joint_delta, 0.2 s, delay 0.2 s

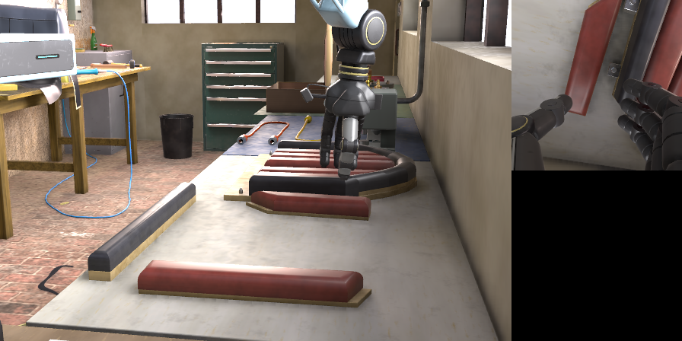R joints -16 65 37 81 140 -53 131, 642 483 104, -10 -1 -100, -39 92 3, 69, tips 0 -47 176, 30 45 178, 0 45 178, -30 45 178. Torso joints 724. Camera 1007 -845 394, -38 90 -22, 92 39 0

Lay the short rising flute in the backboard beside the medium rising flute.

R506465453551494590629501t500500500i500501500m500501500r500500499
